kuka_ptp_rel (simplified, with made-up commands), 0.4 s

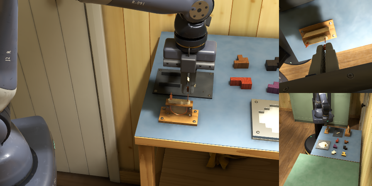R joints -3 29 81 0 70 114, 518 26 106, 0 0 -100, 93 -36 0, 5. Torso joints 444. Camera 288 -669 716, 12 75 -65, 98 -19 -4

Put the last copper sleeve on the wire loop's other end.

PTP_REL {A1 -0.20, A2 0.98, A3 0.44, A4 0.00, A5 -1.42, A6 0.20}
GRIP(0.5)
